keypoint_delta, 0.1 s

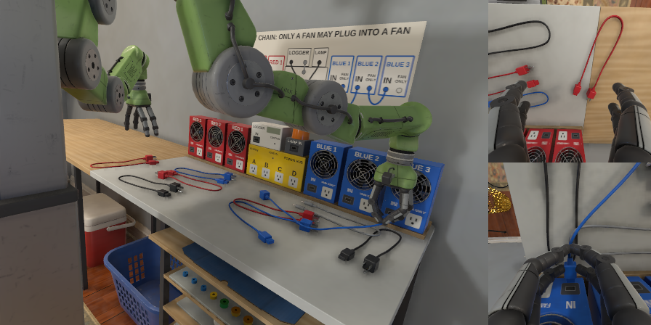R 399 294 674, 0 100 -1, -75 0 66, 0, tips 19 -4 147, 18 6 147, -18 16 146, -18 -15 146. L -377 189 1066, 6 100 7, -76 0 65, 126, tips 18 74 147, 18 -74 147, -18 -74 147, -18 74 147. Base. Camera 344, 2 26 97, 100 -9 0

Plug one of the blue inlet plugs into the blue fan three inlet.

R501500500504499500497499505t500530479i500458468m500458473r500542473 L500500500500500500500500500 B500500500
